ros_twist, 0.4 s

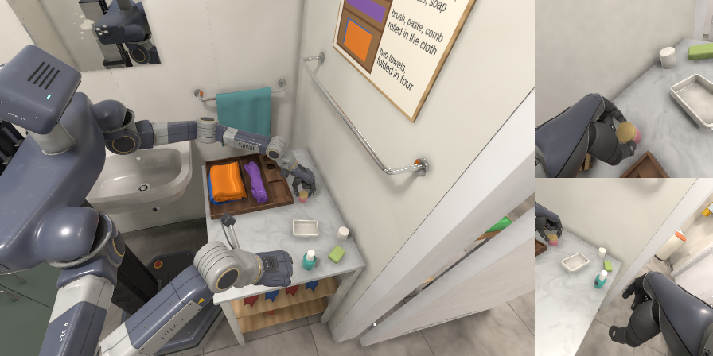R 472 -299 213, 0 18 -98, 100 0 0, 34, tips 15 13 125, 15 80 125, 6 43 74, -10 40 66, -21 39 60. L 689 46 40, -4 -17 -98, -97 25 0, 18, tips 15 -25 124, 15 -70 125, 7 -44 70, -10 -40 62, -21 -39 56. Base. Camera 404 -550 850, 15 66 -74, 97 -23 -1

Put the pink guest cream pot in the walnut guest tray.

right_twist: {linear: {x: 0.000, y: 0.000, z: 0.000}, angular: {x: 0.00, y: 0.00, z: 0.00}}
right_gripper: {position: 0.033}
right_thumb: {thumb_x: 0.000, thumb_y: 0.000, thumb_z: 0.000}
right_index: {index_x: 0.000, index_y: 0.000, index_z: 0.000}
right_middle: {middle_x: 0.000, middle_y: 0.000, middle_z: 0.000}
right_ring: {ring_x: 0.000, ring_y: 0.000, ring_z: 0.000}
right_little: {little_x: 0.000, little_y: 0.000, little_z: 0.000}
left_twist: {linear: {x: -0.001, y: -0.001, z: 0.015}, angular: {x: 0.00, y: 0.00, z: 0.00}}
left_gripper: {position: 0.003}
left_thumb: {thumb_x: 0.000, thumb_y: 0.000, thumb_z: 0.000}
left_index: {index_x: 0.000, index_y: 0.000, index_z: 0.000}
left_middle: {middle_x: 0.000, middle_y: 0.000, middle_z: -0.008}
left_ring: {ring_x: 0.000, ring_y: -0.001, ring_z: -0.007}
left_little: {little_x: -0.002, little_y: -0.001, little_z: -0.005}
cmd_vel: {linear: {x: 0.000, y: 0.000}, angular: {z: 0.000}}
